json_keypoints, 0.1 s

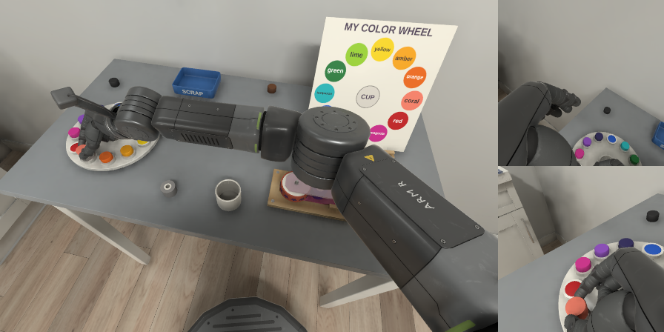R 503 330 43, -27 66 -70, 93 38 0, 9, tips 15 30 124, 16 63 125, 6 45 63, -10 42 56, -22 41 51. L 455 374 298, 45 -55 -70, -77 -64 0, 96, tips 15 12 123, 21 -106 124, 4 -106 125, -13 -107 122, -28 -104 102. Base. Camera 151 -2 456, 57 -5 -82, -7 -100 1
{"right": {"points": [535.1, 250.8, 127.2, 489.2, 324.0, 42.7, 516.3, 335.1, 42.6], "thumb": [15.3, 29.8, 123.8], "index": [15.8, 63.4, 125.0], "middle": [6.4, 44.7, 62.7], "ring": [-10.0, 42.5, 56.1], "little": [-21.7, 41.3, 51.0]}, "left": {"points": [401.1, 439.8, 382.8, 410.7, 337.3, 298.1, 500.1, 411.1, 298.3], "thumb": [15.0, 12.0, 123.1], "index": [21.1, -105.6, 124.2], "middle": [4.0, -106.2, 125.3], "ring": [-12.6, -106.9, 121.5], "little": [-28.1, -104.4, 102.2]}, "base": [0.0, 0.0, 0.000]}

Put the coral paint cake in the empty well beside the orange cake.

{"right": {"points": [534.4, 249.6, 125.4, 492.8, 324.5, 40.8, 511.3, 332.1, 40.8], "thumb": [16.8, 42.6, 119.9], "index": [17.5, 50.9, 121.2], "ring": [-10.4, 42.0, 56.6], "little": [-21.0, 40.5, 51.7]}, "left": {"points": [401.1, 440.2, 382.6, 410.7, 337.7, 297.9, 500.2, 411.6, 298.2]}}
